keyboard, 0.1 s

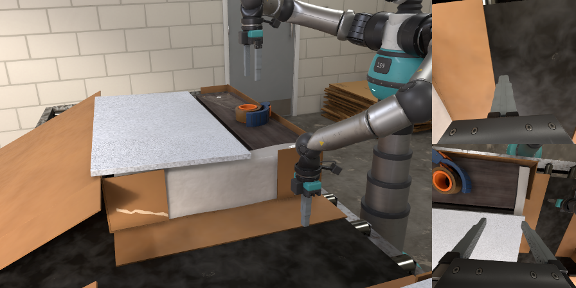R 107 224 1190, 0 100 0, 28 0 -96, 80. L 226 587 896, 0 100 0, 28 0 -96, 0. Camera 647, -1 36 93, 100 4 0

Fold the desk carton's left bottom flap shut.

L> f2 w1
